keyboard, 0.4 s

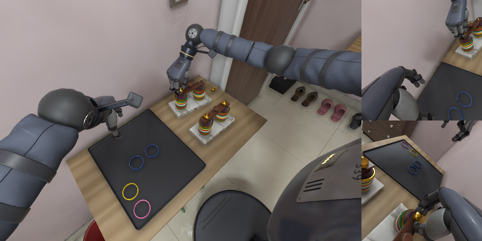R -17 514 530, 1 100 0, -69 1 -72, 17, tips 14 30 124, 23 61 125, 6 62 125, -10 40 62, -21 40 55. L -198 393 265, 0 100 0, 27 0 -96, 64, tips 15 -7 124, 24 -86 126, 6 -86 126, -10 -40 66, -21 -38 59. Base. Camera 645, -3 82 57, 100 3 0

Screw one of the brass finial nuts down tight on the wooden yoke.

R> e41 x15 ring 0 0 -4 little -1 0 -2 L> x1
